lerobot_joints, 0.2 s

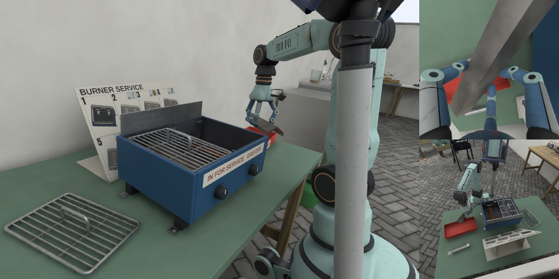R joints 28 -12 106 6 78 -77, 325 -137 917, -8 3 -100, 67 74 -3, 52, tips 0 -49 147, 21 17 144, -19 17 144. Torso joints 19. Base. Camera -52 696 1173, 55 -75 -36, -78 -62 10
{"j1.pos": 28.0, "j2.pos": -11.7, "j3.pos": 106.2, "j4.pos": 6.4, "j5.pos": 77.9, "j6.pos": -76.8, "grip.pos": 36, "thumb_x.pos": 0.0, "thumb_y.pos": -48.6, "thumb_z.pos": 146.6, "index_x.pos": 20.9, "index_y.pos": 17.4, "index_z.pos": 143.7, "middle_x.pos": -18.8, "middle_y.pos": 17.3, "middle_z.pos": 144.0, "t1.pos": 18.9, "forward.pos": 0.0, "left.pos": 0.0, "turn_left.pos": 0.0}

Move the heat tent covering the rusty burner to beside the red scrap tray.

{"j1.pos": 32.5, "j2.pos": -11.3, "j3.pos": 109.7, "j4.pos": 6.6, "j5.pos": 73.8, "j6.pos": -72.6, "grip.pos": 26, "thumb_x.pos": 0.0, "thumb_y.pos": -26.2, "thumb_z.pos": 142.3, "index_x.pos": 17.7, "index_y.pos": 4.8, "index_z.pos": 140.6, "middle_x.pos": -13.5, "middle_y.pos": 1.2, "middle_z.pos": 139.0, "t1.pos": 18.9, "forward.pos": 0.0, "left.pos": 0.0, "turn_left.pos": 0.0}
